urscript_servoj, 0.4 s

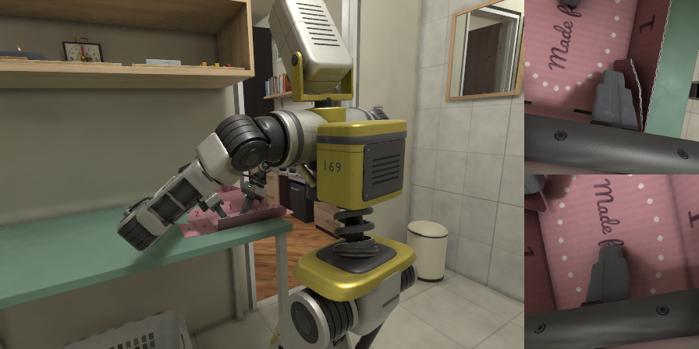R joints 47 22 -58 95 -116 75 -26, 442 19 17, 7 51 -86, 99 -12 1, 0. L joints 37 40 -43 107 -102 86 -50, 398 112 33, -6 -50 -87, -99 13 0, 0. Torso joints 393. Base. Camera -424 482 372, 82 -53 -20, -55 -83 -5
servoj([0.8140, 0.3796, -1.0083, 1.6666, -2.0328, 1.3124, -0.4566]) # right
rq_move(255) # right
servoj([0.6463, 0.7037, -0.7479, 1.8705, -1.7762, 1.5028, -0.8657]) # left
rq_move(255) # left
set_torso([0.393])
set_base([0.000, 0.000, 0.0000])

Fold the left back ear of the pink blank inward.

servoj([0.8033, 0.3703, -1.0239, 1.6396, -2.0435, 1.3056, -0.4642]) # right
servoj([0.8365, 0.5998, -0.7536, 1.5565, -1.7266, 1.5824, -1.0140]) # left
set_torso([0.392])
set_base([0.000, 0.000, 0.0002])
